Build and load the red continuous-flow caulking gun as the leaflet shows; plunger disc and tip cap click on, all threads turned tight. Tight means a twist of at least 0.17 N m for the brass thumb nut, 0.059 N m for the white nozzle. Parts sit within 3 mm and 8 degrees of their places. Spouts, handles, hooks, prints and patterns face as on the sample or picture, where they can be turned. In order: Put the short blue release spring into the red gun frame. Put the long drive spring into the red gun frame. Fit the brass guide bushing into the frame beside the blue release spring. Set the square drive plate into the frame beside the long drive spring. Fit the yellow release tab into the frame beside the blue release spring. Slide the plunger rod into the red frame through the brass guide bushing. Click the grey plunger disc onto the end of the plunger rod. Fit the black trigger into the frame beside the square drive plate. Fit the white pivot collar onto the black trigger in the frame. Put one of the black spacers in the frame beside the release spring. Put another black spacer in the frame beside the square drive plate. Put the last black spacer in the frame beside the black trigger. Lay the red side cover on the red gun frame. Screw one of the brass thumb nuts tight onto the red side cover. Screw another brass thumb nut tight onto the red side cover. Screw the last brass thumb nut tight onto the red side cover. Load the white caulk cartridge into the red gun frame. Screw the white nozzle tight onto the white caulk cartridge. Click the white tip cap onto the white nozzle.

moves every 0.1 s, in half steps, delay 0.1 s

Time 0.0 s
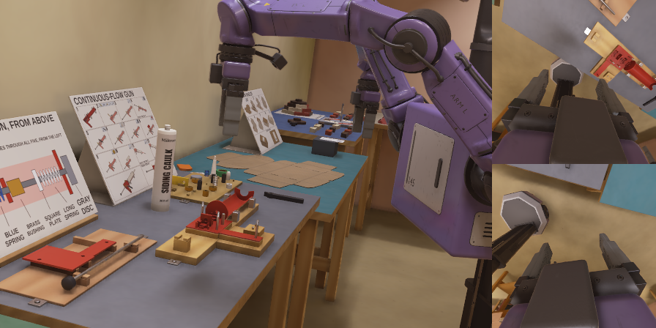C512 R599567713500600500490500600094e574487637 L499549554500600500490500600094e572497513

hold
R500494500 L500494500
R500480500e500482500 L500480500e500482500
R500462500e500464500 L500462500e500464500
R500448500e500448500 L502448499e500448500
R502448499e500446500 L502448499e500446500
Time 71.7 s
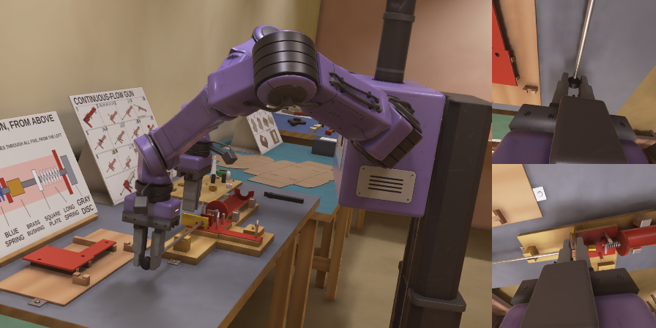C512 R483606604499600501530499595012e519510667 L469614531500600500595500470023e517513481

hold
R499486506e506494511 L502500506
R500470516501504502500e511490519 L505500512
R500448534501508502500e525474534 L508500522
R499434555503514503500e538460546 L510500528
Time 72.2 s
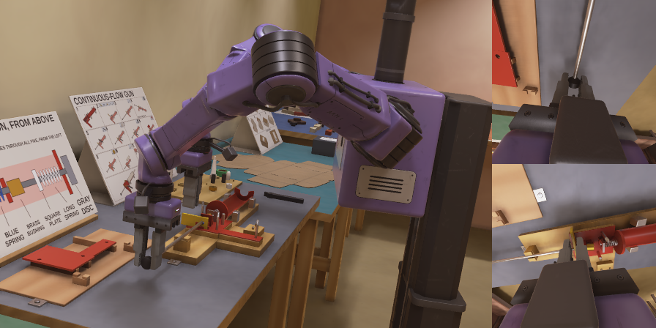C512 R483603605499600501531499595012e520509668 L469614532500600500595500470023e517512481

R498430579503522503500e549456558 L511500532
R498436598504528502500e556460568 L510498534e489498515
R496448615505530503500e560470572 L510498534
R496458623505532503540e564478571 L511500535
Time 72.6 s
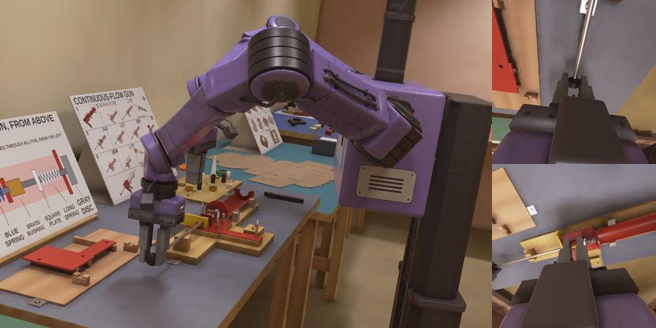C512 R482592618497600503543499590012e527503677 L471614537500600499595500470023e515512484

R497466628505532503500e564486571 L511500535
R496474630507534502500e563494567 L512500534
R496480633507534502500e562500563 L511498535
R496486636508534504500e561506558 L512498539503500500500
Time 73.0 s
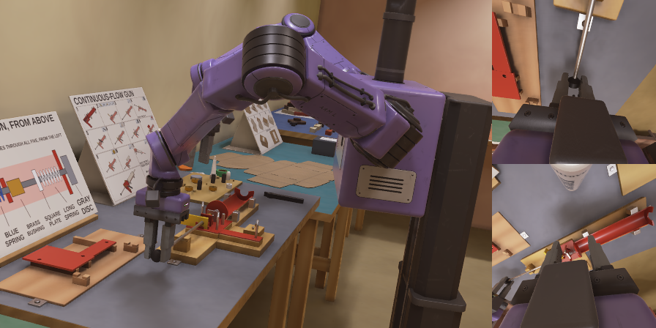C512 R482586640496600506559498580052e538500690 L472614542500600498595500470023e513511487

R497490640507534505500e562510555 L517498551
R499494646507534505500e559514552 L520498564
R500500651505534503500e555518548 L522498570506500498500
R499504649505534503500e551522543 L521494569
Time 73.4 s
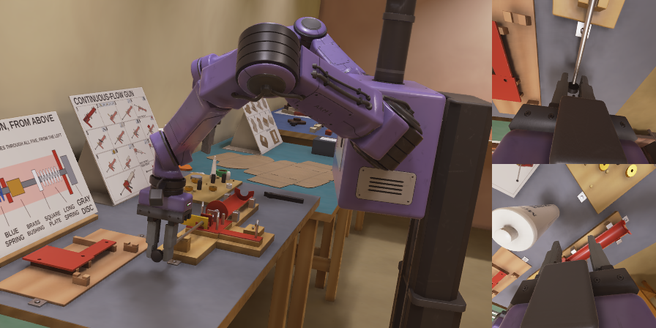C512 R481584661495599511574496567052e549501700 L473614545499600497596500470024e512510491

R499508646505534503500e545524538 L521494569
R497510640507534505500e541526534 L516496557
R496514639507534505500e534526529 L515496553
R495520642507532505500e526528525 L516496547
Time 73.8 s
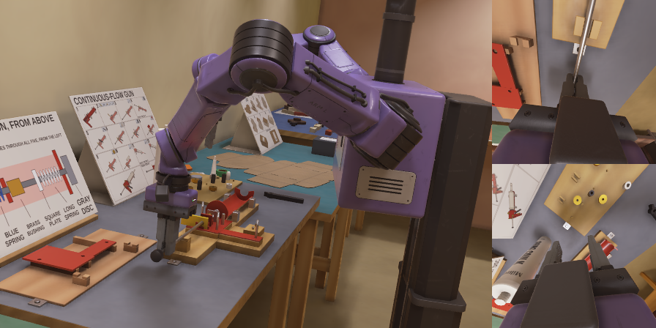C512 R480584685495599515586496551052e557506707 L475614552500600498595500470007e509509496

R497526643505532503500e519528520 L513494541
R498530642505532503500e514526517
R500536638507534505500e507528515 L509494526
R499542633507534505500e499528511
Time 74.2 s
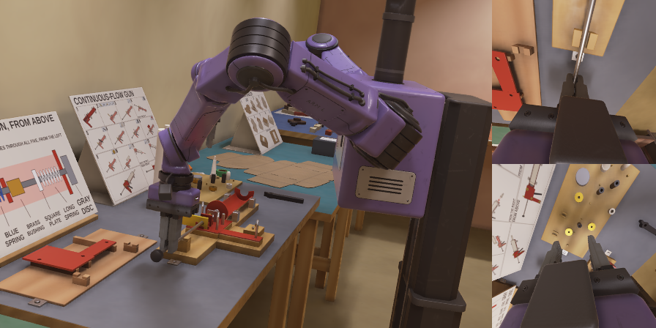C512 R480588707497598518594497533052e561511711 L476614555500600497595500470007e508509498

R501556629507534505500
R498566623505532506500
R499578605504528505500
R499584587504524505500
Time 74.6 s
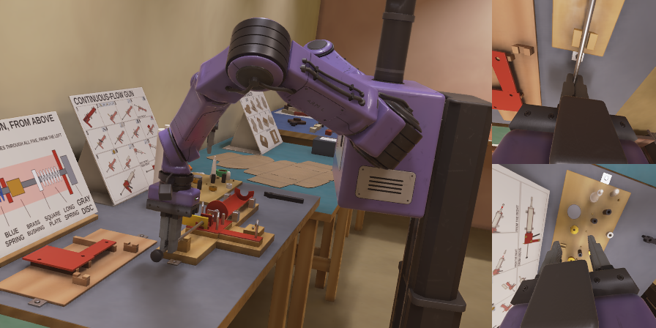C512 R479597728498597522599499514052e560515712 L476614555499600498595500470006e508509498

R500576560
R501560538503508503500e482526500
R502536522
R502520512
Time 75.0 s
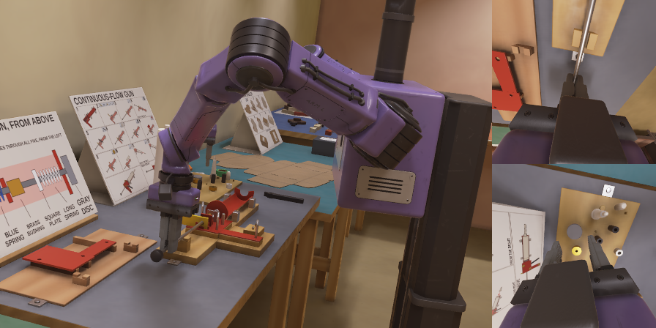C512 R479609737499597524600500505052e555520712 L476614555499600498595500470006e508509498

hold
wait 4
R504504507
R505504509
R506506513
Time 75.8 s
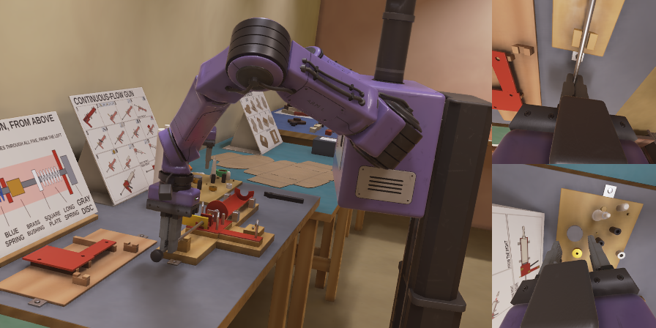C512 R479610737499597524600500505052e554521712 L476614555499600498595500470006e508509498

hold
hold
hold
L507494520
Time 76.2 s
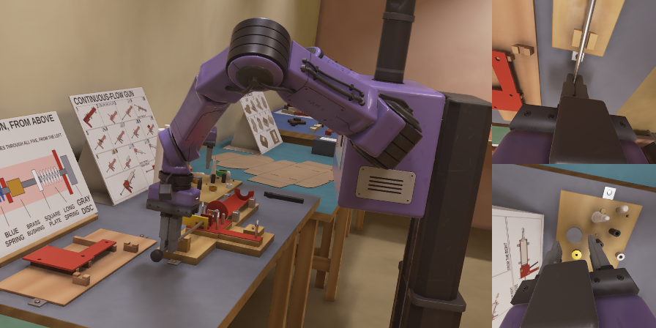C512 R479610738499597524600500505052e555521712 L476614555499600498595500470006e508509498

L506496516
L505496512504500499500
R502504506 L502496506503500500500
L500498500
L499498496500500500500
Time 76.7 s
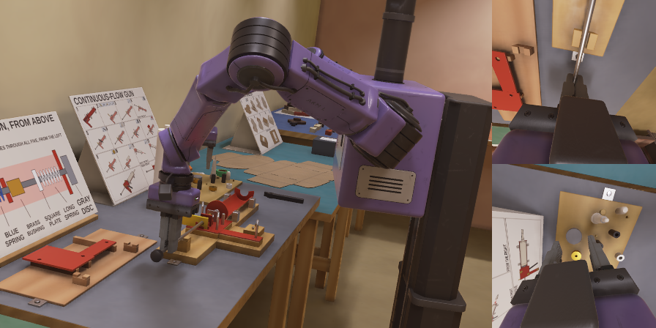C512 R479611739499597524600500505052e555521712 L476614555499600498595500470006e508509498

L496498493
L497500490500500500534
R499498498
R497498497 L498500491
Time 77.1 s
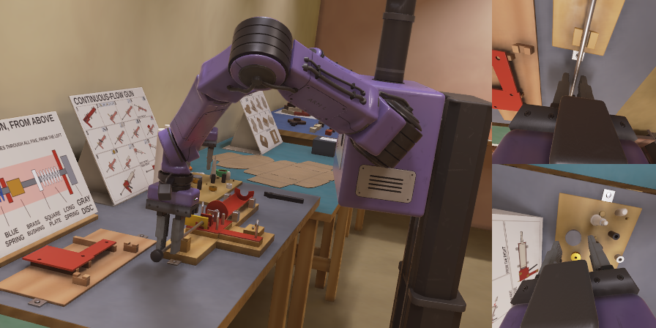C512 R480611739499597524600500505052e555521712 L476614554499600498595500470036e508509497

hold
hold
R503502503 L498500494
L496500483
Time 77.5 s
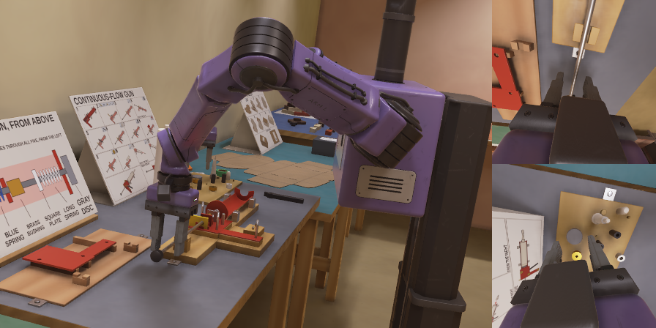C512 R479611739499597524600500505052e554521712 L476614553499600498595500470040e509509496

R503500500 L490500466
L487498456503500500500
L485498450
L483500449504500499500
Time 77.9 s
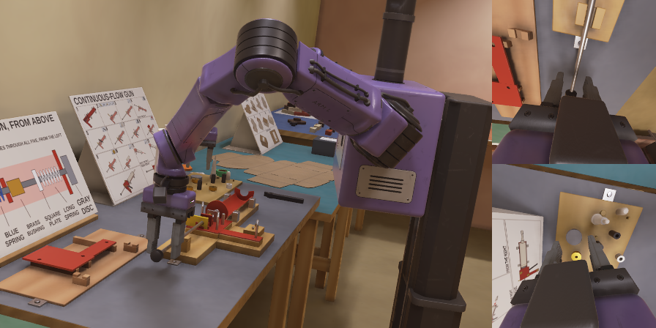C512 R479611739499597524600500505052e555521712 L474614548499600499595500470040e510509493

L487500456
L490500466e514512470
L493500480
L497500490
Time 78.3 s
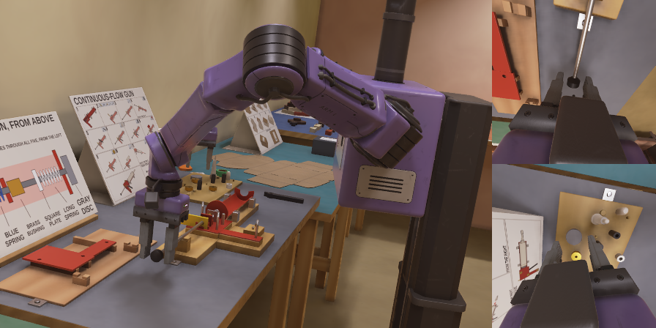C512 R479611739499597524600500505052e555521712 L472614541500600500595500470040e513511487

hold
hold
L501500504
L502500506
L502500509
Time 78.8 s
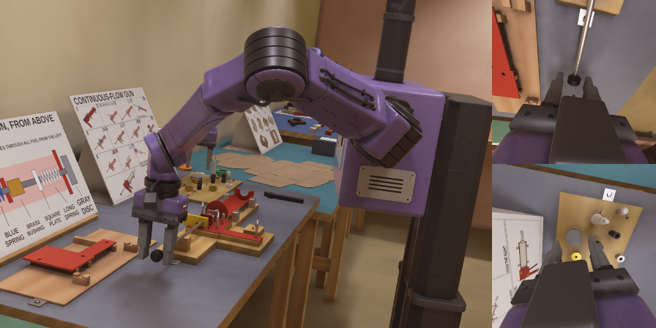C512 R479611739499597524600500505052e555521712 L471614540500600500595500470040e514512485

hold
L502500506
hold
L501500502500500500460
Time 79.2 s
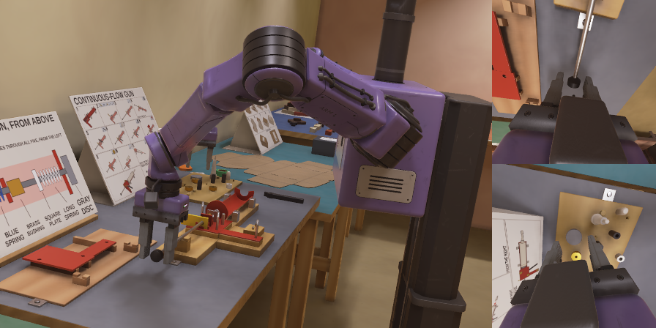C512 R479611739499597524600500505052e555521712 L472614541500600500595500470040e513511486

hold
hold
hold
hold
L499500498501500504500
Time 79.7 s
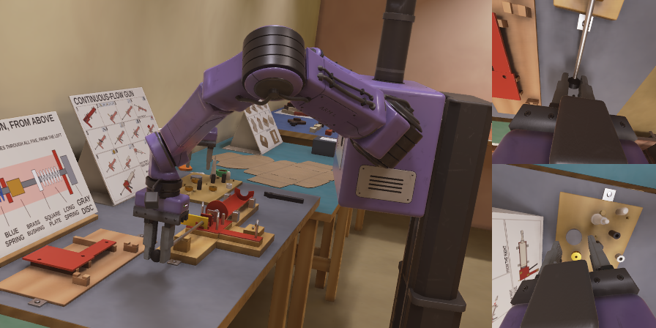C512 R479611739499597524600500505052e555521712 L472614542500600500595500470023e513511487

L499498496502500509500
L498498491504498515500
L500498490504498517500
L498500491504500517500
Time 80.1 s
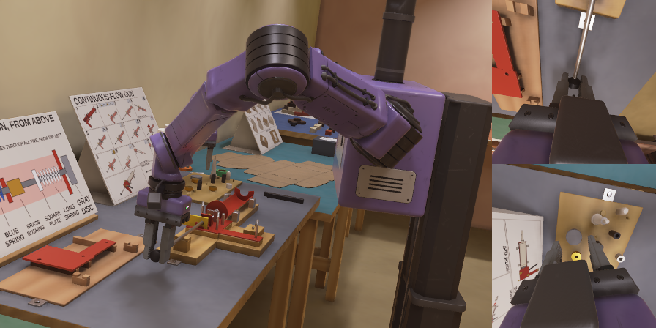C512 R479611739499597524600500505052e555521712 L472614541494600501595506470023e514511485

L498498494504500515500
L500500497
hold
L500500500501500502500
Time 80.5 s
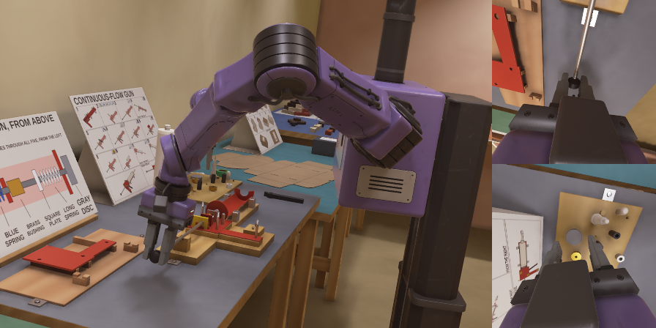C512 R479611739499597524600500505052e555521712 L471614540486599503595514471023e517510482

hold
hold
hold
L501498502499500498500
L504498505498500494500
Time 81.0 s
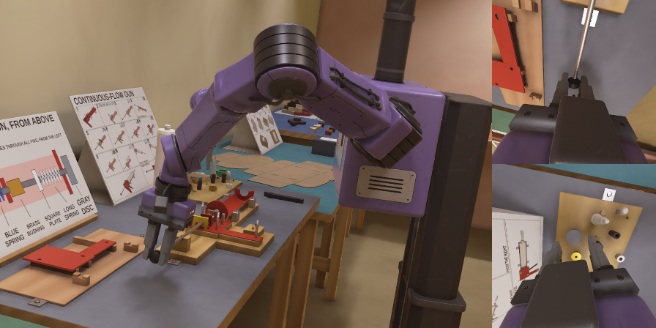C512 R479611739499597524600500505052e555521712 L471614540486599504594514471023e517510482

L504498507496500493500
L506498511497500490500
L505500512495500488500
L505500512495500488500
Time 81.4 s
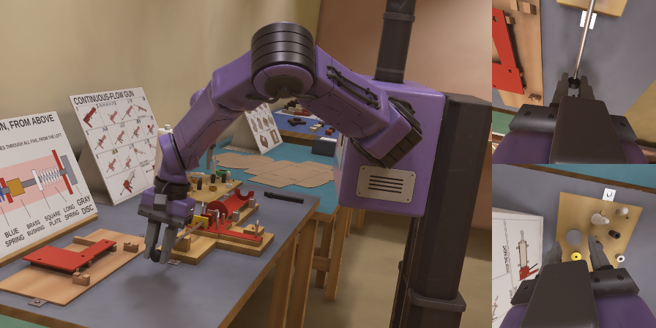C512 R479611739499597524600500505052e555521712 L472614541490599502595510470023e516510484

L505500512495500488500
L506498513497500490500
L507498515498500491500
hold
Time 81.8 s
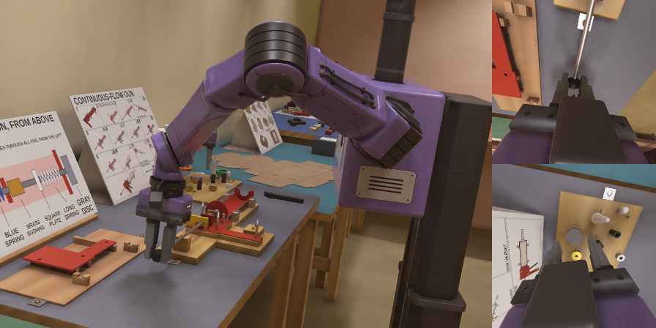C512 R479611739499597524600500505052e555521712 L472614542497600499595503470023e514510487

hold
R504502505 L506496516
hold
hold
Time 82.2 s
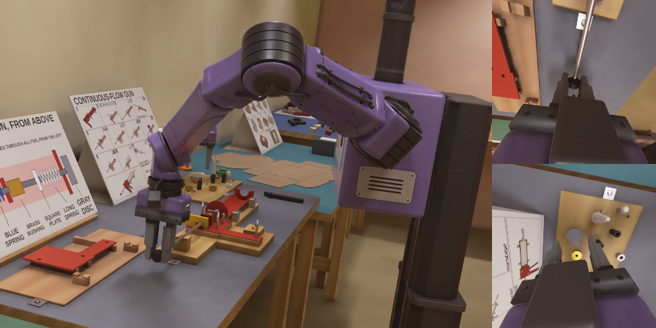C512 R479611738499597524600500505052e555521712 L472614542499600498595501470023e513510488

R502494496 L503496513
R502486483500498500500 L503496510
R501474455501490502500 L502496506
R501468426505482503500 L503496503
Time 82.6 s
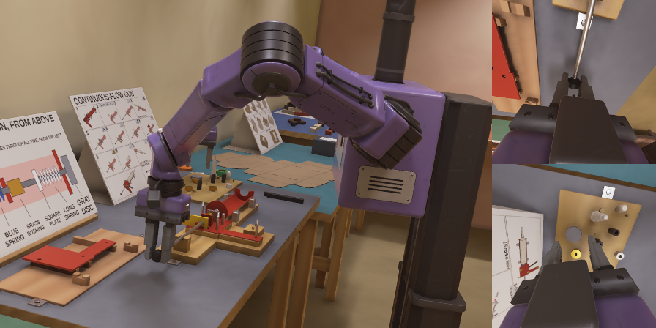C512 R479610737499597524600500505052e555521712 L472614542499600498595500470023e513510488

R502468402507472505500e529476504
R502472387508466506464e527480504
R504480377508462506500e518482500
R503484372509460508500e506478495
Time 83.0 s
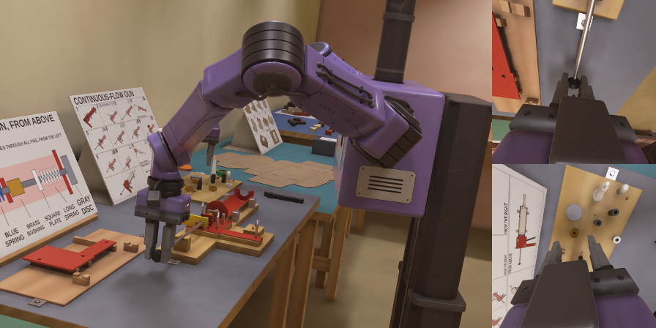C512 R480604723493596527598502519052e560517713 L472614542499600498595500470023e513510488

R504488370509460508500e498478491
R502490371509460508500e486476486
R503492372508462506500e476474481
R503494372508462506500e467472476
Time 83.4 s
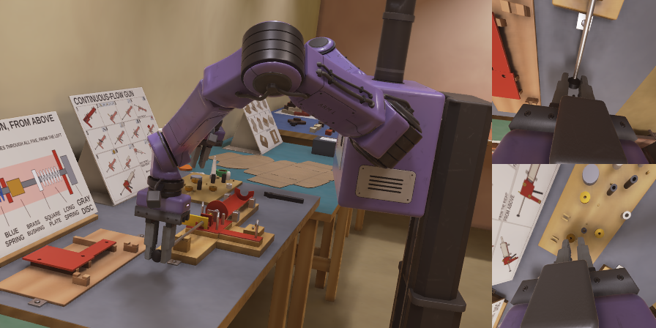C512 R480602700481594530591505542016e560513711 L472614542499600498595500470023e513510488

R503496372508460506500e459472469
R503496372508460509500e454472463
R503498372508460509500e447474455
R503498372508460509500e442474449
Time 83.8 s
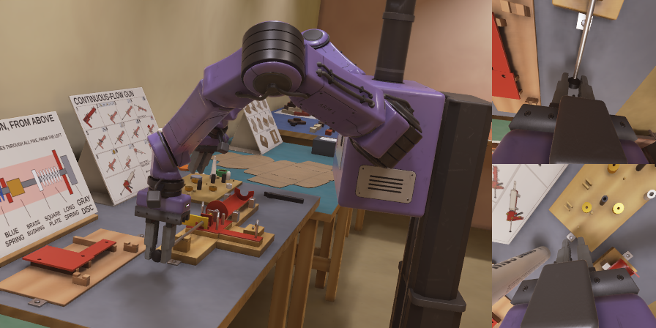C512 R480601678471591530578505562016e553508706 L472614542499600498595500470023e513510488

R503502372508460506500e437478443
R503502372508460506500e435482437
R502504371508460506500e433486431
R504504370509460508500e432490424
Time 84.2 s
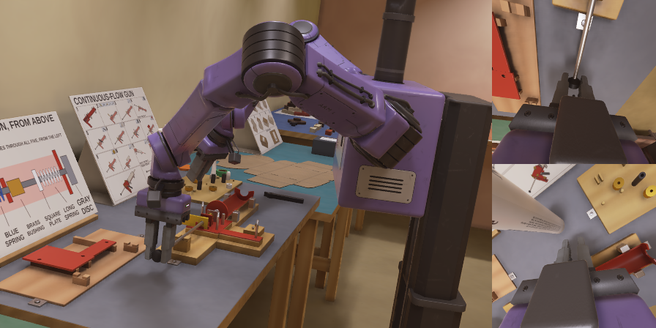C512 R480601656460588526562505579016e543503697 L472614542499600498595500470023e513510488

R504506370508460509500
R504510370508460509500
R503514375506464508500
R502518387507470505500e447512414
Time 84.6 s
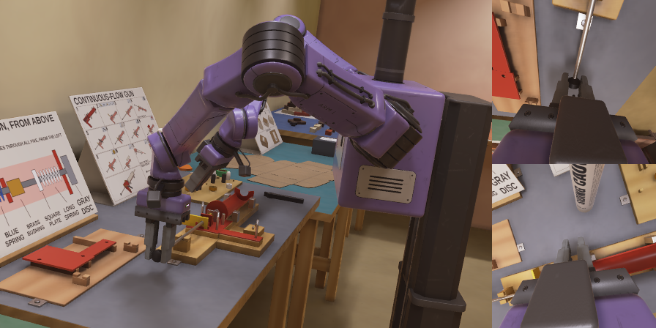C512 R481602634450584521541502591016e531502683 L472614542499600498595500470023e513510488

R501518411504480505500e458518434
R501518439503488503500e470518455
R500510469e484510474
R501506489e493504488
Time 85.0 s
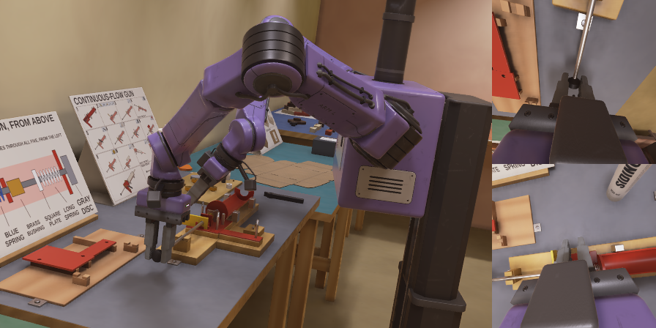C512 R481605617445582516528500596016e523504669 L472614542499600498595500470023e513510488

hold
hold
hold
hold
hold
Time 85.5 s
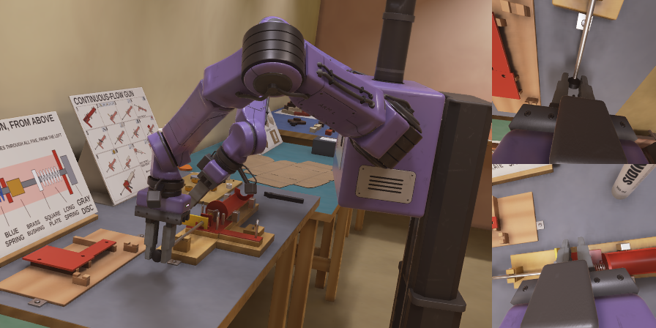C512 R481606615445582516527500596016e522504668 L472614542499600498595500470023e513510488

R500498500
R499494498
hold
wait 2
R502496499498500494500 L501498502
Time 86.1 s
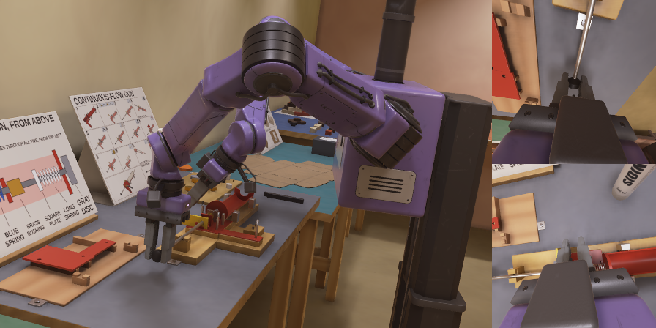C512 R481605615445582516527500596016e522504668 L472614542499600498595500470023e513510488

R505490496497500490500 L500498500
R509482492493500480500 L499498496
R514476489491500471500 L498498494502500499500
R520478483488502463500 L497498490
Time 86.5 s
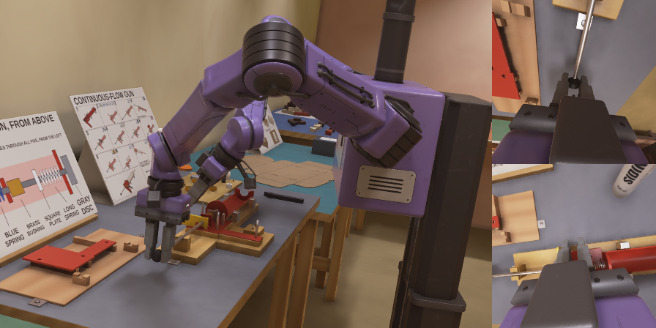C512 R481604614449585514527500596016e523503669 L472614542499600498595501470023e513510488

R523482478485502460500 L496498485
R531492474484502459500e502518527 L494498484
R534498472484502459540e496528527
R535508471484500459540 L493500482
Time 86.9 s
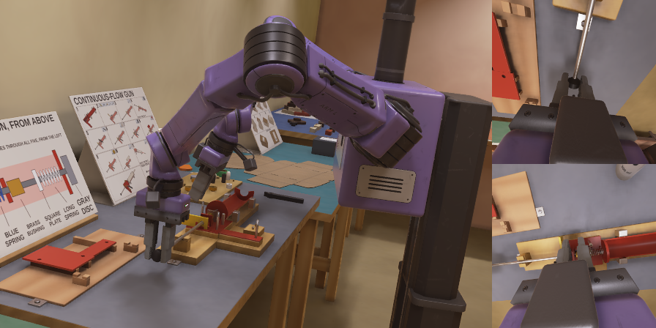C512 R485601612470595508528502596016e525504674 L472614542500600500595500470023e514511487

R533516470484500462526 L495500481498498501500
R525522474486500467500
R519526479490502475500
R514522491493502485500 L500500500500500500500
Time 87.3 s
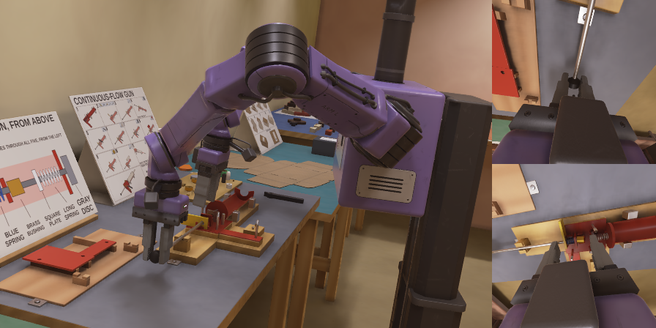C512 R490603607492600498529504596060e523509677 L472614539499600500596500471023e514511486

R507518499 L501498504
R503510503 L501498504
R501504502499500498500
hold
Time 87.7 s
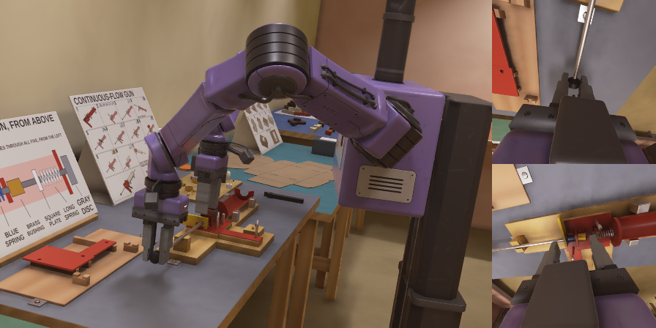C512 R492606606499600495530505595060e522512677 L472614539499600499596500471023e514511486

hold
R500500500
hold
hold
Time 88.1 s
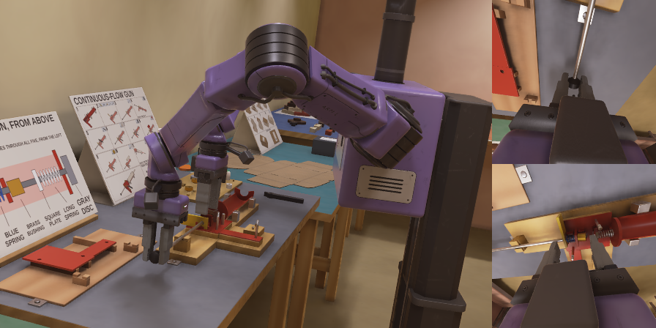C512 R492606606499600495530505595060e522513677 L472614539499600499596500471023e514511486

hold
hold
R500500497
hold
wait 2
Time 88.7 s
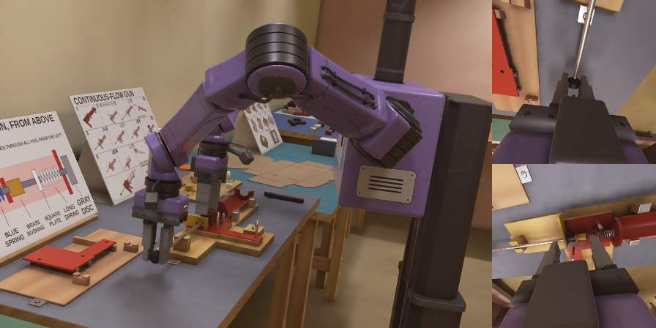C512 R492607606499600495530505595060e522513677 L472614539499600499596500471023e514511486

hold
R499500498494500502500
R500502497488500505500
R500508497487500506500
R500514497488500505500e505520525
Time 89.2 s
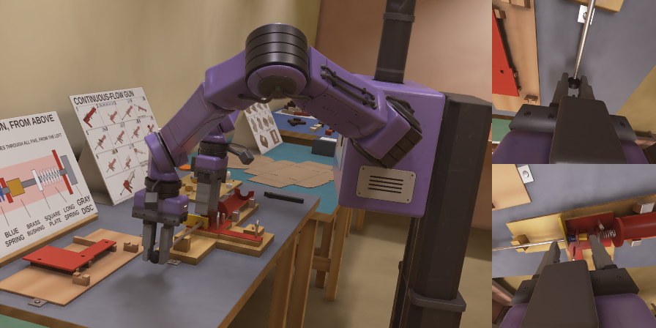C512 R492607605498600492530508595060e522513678 L472614539499600499596500471023e514511486

R499520498493500504500
R499520498
R500520500
R500516500
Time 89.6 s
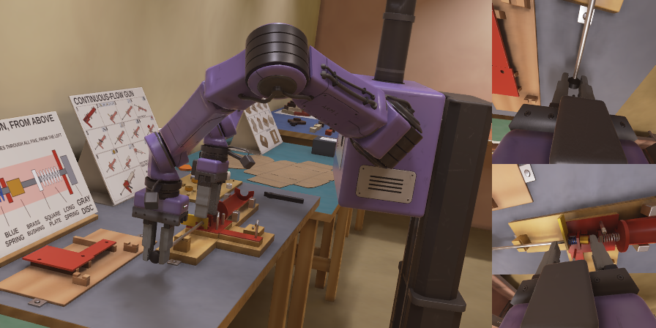C512 R492609605496599487530514594060e522516681 L472614539499600499596500471023e514511486

R499510498
hold
R499502496
hold
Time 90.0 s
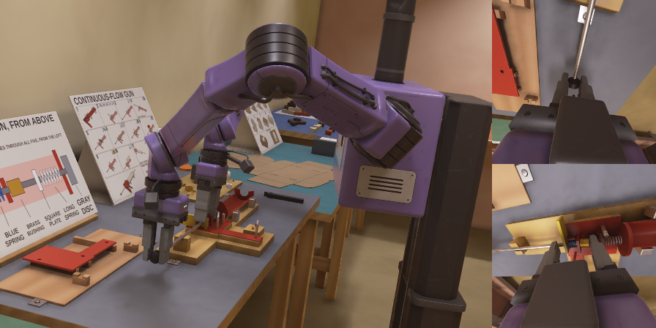C512 R492612605496599487530514594060e522517680 L472614539499600499596500471023e514511486

R500500497
hold
hold
hold
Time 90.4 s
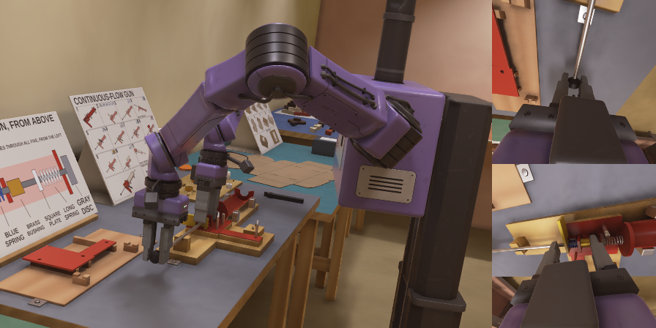C512 R492612604496599487530514594060e522517680 L472614539499600499596500471023e514511486

R500496500
R501494502
R501490502
R501488502
R500490500
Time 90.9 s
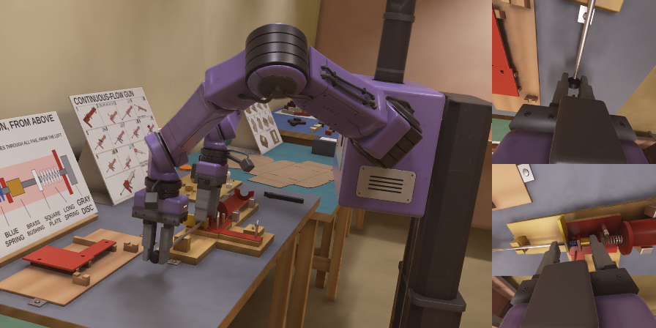C512 R492611604496599487530514594060e522517680 L472614539499600499596500471023e514511486

R499492498
hold
hold
hold
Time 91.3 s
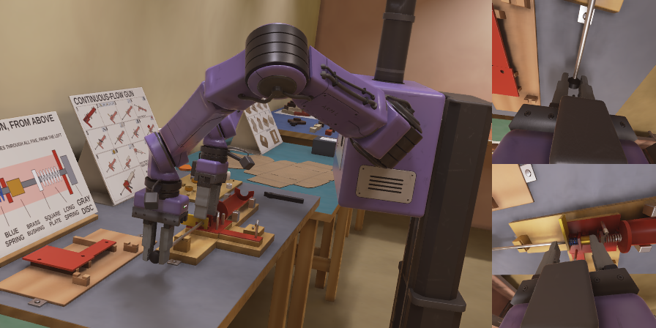C512 R492609604496599487530514594060e522516680 L472614539499600499596500471023e514511486

L501500504
L502500506
L505500512e497504503
L506500516
L505500519
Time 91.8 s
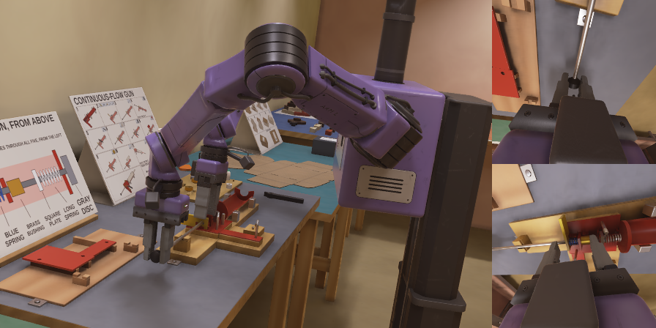C512 R492609604496599487530514594060e522516680 L472614541499600499596500471023e514511486

L507500518
L506498516
L505498512
L502498509
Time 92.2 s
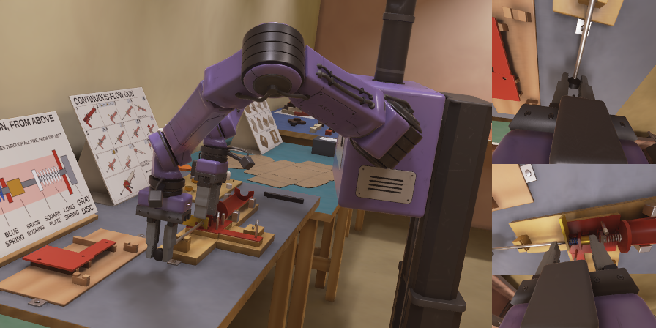C512 R492609604496599487530514594060e522516680 L473614544499600499596500471023e513510488

hold
L501500502
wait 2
L501500502
L501500504
